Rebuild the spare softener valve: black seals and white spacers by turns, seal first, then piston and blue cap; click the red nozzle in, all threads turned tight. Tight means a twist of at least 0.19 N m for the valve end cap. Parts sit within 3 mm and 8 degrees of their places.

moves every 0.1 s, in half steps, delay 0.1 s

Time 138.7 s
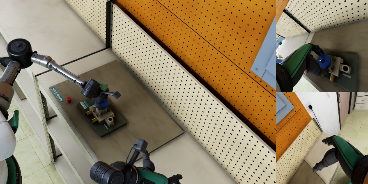C549 R528708366529556578582528450096t515488623i521606624m504606625r487607622l472604602e467733285 L479791491500600500476500403053t515490624i524422625m506422625r490459566l479461560e396736502

L500500497499596502500t500489500i499502500m500502500r500500499l500499498
L500500497500610500500t501484499i499505500m500504499r500500497l501500497
L498502499500612500500t500484498i500506499m500506498
L498502499497610500500t500484498i500509499m500508498r500500497l501499497
L501502498497606500500t500485498r500500497l501500497
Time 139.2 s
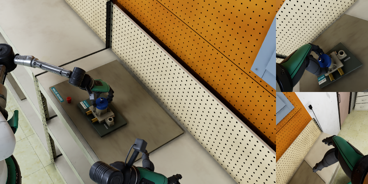C549 R528708366529556578582528450096t515488623i521606624m504606625r487607622l472604602e467733285 L479790490499600500410499456051t516487624i524421625m506421625r490459563l479461557e377745504

L500502497497604500500t500486498e483512496
L500502497497604500500r500500497l500500498
L500502497497606500500
L497502497499606502500t501485498r500499497l500500498
L497502497499610502500e569464504
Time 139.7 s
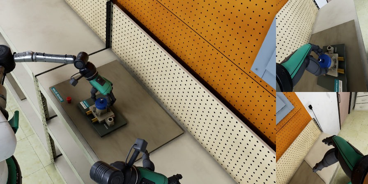C549 R528708366529556578582528450096t515488623i521606624m504606625r487607622l472604602e468733285 L479790491500600500411500546051t515488624i524422625m506422625r490460559l479460554e375747504

L497502497499612502500r500499498l500499498
L497502497499614502500
L497502497499614502500
L498502499499614502500t503484498i499507499r499499499l500499499
L498500499499614502500
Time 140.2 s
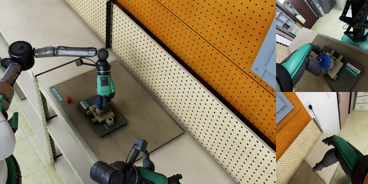C549 R528708366529556578582528450096t515488623i521606624m504606625r487607622l472604602e467733284 L478791490500600500490500600051t514488624i524423625m506423625r490458557l479459551e397739503

L498500499500614500500
L497500500502614501500
L497500500502614501500t499483498m500505499r500499499l500499500
L499500502502614501500
L499500502500588503500
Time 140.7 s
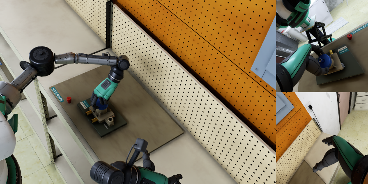C549 R528708366529556578582528450096t515488623i521606624m504606625r487607622l472604602e467733285 L478791490501600499580500560051t517489624i524423625m506423625r490457556l478458551e418738495

L499498502503546503500
hold
hold
hold
L498500499503498500500t499492500i500503500m500503500
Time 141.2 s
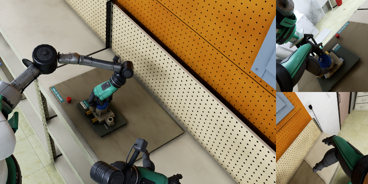C549 R528708366529556578582528450096t515488623i521606624m504606625r487607622l472604602e467733285 L478791490500600499594501534050t516488624i524423625m506423625r490457556l478458551e423731491

L498500499503494500500t501500500i501500500m500501500
L498500499501482498500t501501500i500499500m500499500
L498500499501464498500t501501500i500498500m500498500e488498506
L498500499501432498500t500501500i499497500m500497500
L498500499500404500500t501502500i500497500m500497500
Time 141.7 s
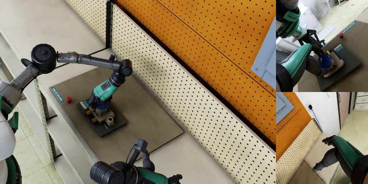C549 R528708366529556578582528450096t515488623i521606624m504606625r487607622l472604602e467733285 L478791490500600501586499551055t516491624i524421625m506421625r490457556l478458551e422731492

L497500500498390499500t500504500i500494500m500494500r500502504l500502503e442510533
L497500500500388497500t499503500r500501504l500501503
L498498499500386497500t499500500r500502507l500501503
L501498498500386497500t499498500l501502504
L501498498500386497500r500500504
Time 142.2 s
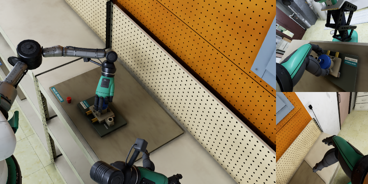C549 R528708366529556578582528450096t515488623i521606624m504606625r487607622l472604602e467733285 L478791490500600501505499600064t516494624i524415625m506415625r490459561l478459554e406734500

L500500500501386498500r500500502l501501503
L502498501503386497500r500500502l501501502
L502498501501386496500l500500502
L503498500501390496500r500500502l500500502
L503498500501394496500
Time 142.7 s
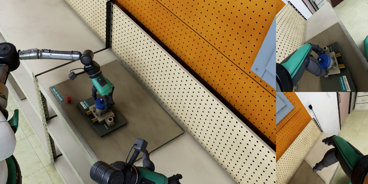C549 R528708366529556578582528450096t515488623i521606624m504606625r487607622l472604602e467733285 L478791490499600501418499557063t515492624i524415625m506415625r490459565l479461558e380744504

L502498501501396496500
L502498501501394496500
L502498501501394498500r500501500
L500498503501392498500
L500498503501390498500
